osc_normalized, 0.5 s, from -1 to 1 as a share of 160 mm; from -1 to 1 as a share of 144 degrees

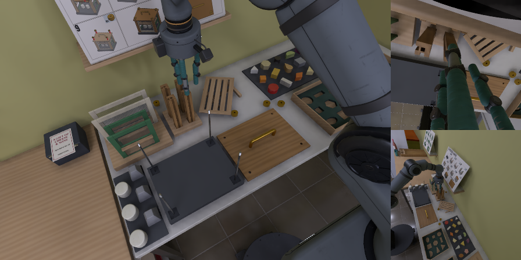R 662 104 205, 6 0 -100, 86 -51 6, 45. Base. Camera 192 273 670, 53 -19 -82, -46 -89 -9

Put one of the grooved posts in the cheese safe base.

[0.004, -0.003, -0.050, 0.000, 0.000, 0.000, 0.30, 0.000, 0.000, 0.000]
